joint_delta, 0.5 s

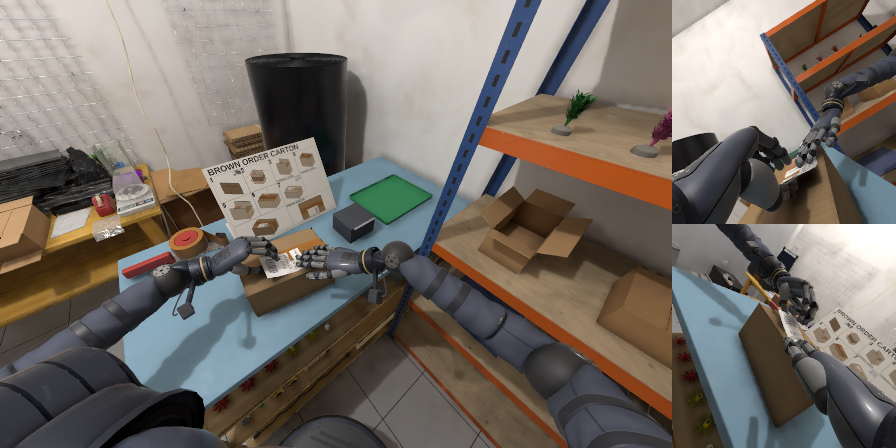R joints 51 14 -70 88 78 -46 -33, 462 147 850, 1 31 -95, 3 95 31, 31, tips 55 104 75, 26 143 97, 4 155 101, -18 145 98, -40 123 85. L joints -35 54 18 115 -34 34 91, 425 295 923, 50 -56 -65, -52 40 -75, 21, tips 15 -27 124, 21 -63 125, 4 -64 125, -13 -64 121, -28 -65 110. Torso joints 681. Base. Head 17 43. Camera 128 25 1398, 70 22 -68, 30 -96 0

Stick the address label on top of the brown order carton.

R504497495495496491505485t500500500i500497503m501494506r500499501 L444483566495513547491497t500497500i500500500m500500500r500500500l499500500 B500500500 E500500
